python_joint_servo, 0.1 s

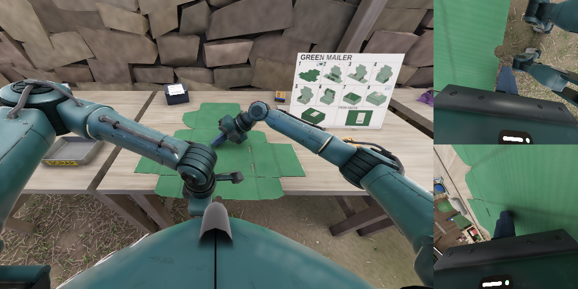R joints 62 27 -67 82 96 -61 43, 517 6 797, 1 72 -70, -1 -70 -72, 0. L joints 92 20 -106 128 81 -77 17, 277 33 778, 2 0 -100, -100 4 -2, 0. Torso joints 275. Base. Head 0 46. Camera 109 0 1205, 70 0 -72, -1 -100 0
right.servo_j([1.075, 0.480, -1.162, 1.438, 1.673, -1.070, 0.743])
right.gripper.move(0.000)
left.servo_j([1.612, 0.346, -1.850, 2.235, 1.413, -1.344, 0.294])
left.gripper.move(0.000)
torso.move(0.275)
base.move(0.000, 0.000, 0.000)
head.move(-0.006, 0.799)

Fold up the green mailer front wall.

right.servo_j([1.073, 0.477, -1.171, 1.426, 1.660, -1.069, 0.745])
left.servo_j([1.612, 0.348, -1.850, 2.233, 1.415, -1.343, 0.287])
head.move(-0.008, 0.799)
